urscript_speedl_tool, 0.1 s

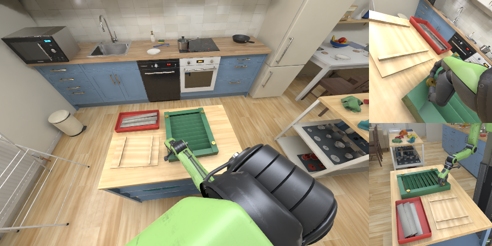R -93 765 367, 0 100 0, -52 0 85, 7, tips 11 33 107, 23 64 109, 7 44 72, -10 41 64. Base. Head -35 52. Camera 818, 0 79 62, 100 0 0

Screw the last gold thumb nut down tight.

speedl(in_tool([0.000, 0.000, 0.000, 0.00, 0.00, 0.00]), a=5)
rq_move(255)
set_thumb([0.019, -0.005, 0.002])
set_index([0.000, 0.000, 0.000])
set_middle([0.000, 0.000, 0.000])
set_ring([0.000, 0.000, 0.000])
set_base([0.000, 0.000, 0.00])
set_head([0.00, 0.00])
